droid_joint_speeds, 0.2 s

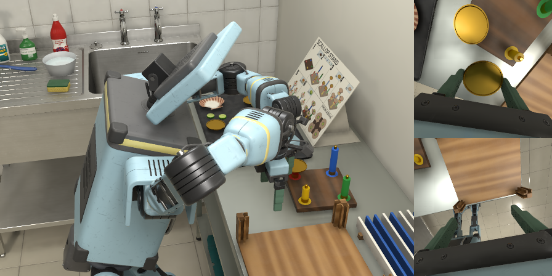R joints 12 134 32 124 136 -80 46, 334 -275 1190, 0 0 -100, 0 -100 0, 110. L joints 113 18 -84 95 93 -96 -89, 469 37 1036, -1 0 -100, 24 -97 0, 75. Torso joints 457. Base. Camera -22 -1336 2092, 15 82 -55, 98 -19 -1

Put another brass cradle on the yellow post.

[0.00, 0.00, 0.00, 0.00, 0.00, 0.00, 0.00, 0.00, 0.08, -0.62, -0.10, -0.84, -0.01, 0.08, -0.60, 0.37, 0.000, 0.000, 0.000, 0.00]
